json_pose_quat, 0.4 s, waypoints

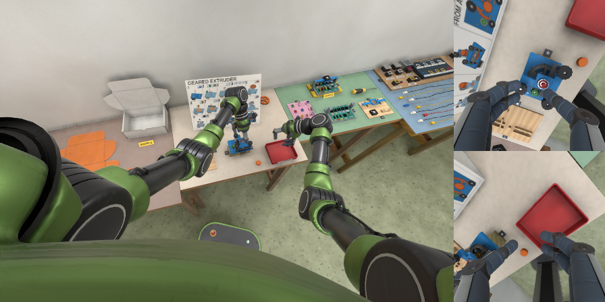R 625 -148 132, 5 20 -98, -22 -95 -21, 36, tips 0 -27 145, 12 25 147, -12 26 147. L 605 63 141, 6 5 -100, -75 -66 -8, 36, tips 0 31 146, 12 -22 147, -12 -22 147. Base. Head 13 63. Camera 96 12 964, 44 10 -89, 22 -98 0
{"right": {"position": [0.625, -0.148, 0.132], "rotation": [0.105, -0.988, 0.113, -0.013], "gripper": 0.036, "thumb": [0.000, -0.027, 0.145], "index": [0.012, 0.025, 0.147], "middle": [-0.012, 0.026, 0.147]}, "left": {"position": [0.605, 0.063, 0.141], "rotation": [0.036, -0.911, 0.410, -0.016], "gripper": 0.036, "thumb": [0.000, 0.031, 0.146], "index": [0.012, -0.022, 0.147], "middle": [-0.012, -0.022, 0.147]}, "base": [0.000, 0.000, 0.000], "head": [0.223, 1.104]}

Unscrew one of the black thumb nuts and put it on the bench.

{"right": {"position": [0.626, -0.147, 0.132], "index": [0.012, 0.026, 0.147]}, "left": {"position": [0.611, 0.081, 0.142], "rotation": [0.023, -0.912, 0.410, -0.008], "gripper": 0.030, "thumb": [0.000, 0.024, 0.145], "index": [0.012, -0.023, 0.147], "middle": [-0.012, -0.023, 0.147]}}
